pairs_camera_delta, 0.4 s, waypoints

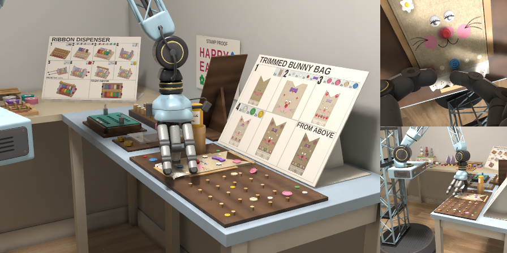R -43 89 1258, 2 98 18, 17 18 -97, 18, tips 0 -22 158, 30 123 159, 0 19 160, -30 125 157. Base. Camera 426, 0 -97 -26

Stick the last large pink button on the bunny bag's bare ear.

position x=+45 y=-12 z=-35 rotation rx=+0.1 ry=+0.1 rz=-0.2 grip=+1 thumb thumb_x=+0 thumb_y=+0 thumb_z=-1 index index_x=+0 index_y=+2 index_z=-2 middle middle_x=+0 middle_y=+0 middle_z=+0 ring ring_x=+0 ring_y=+0 ring_z=+0 | base forward=-1 left=+0 turn_left=+0.0
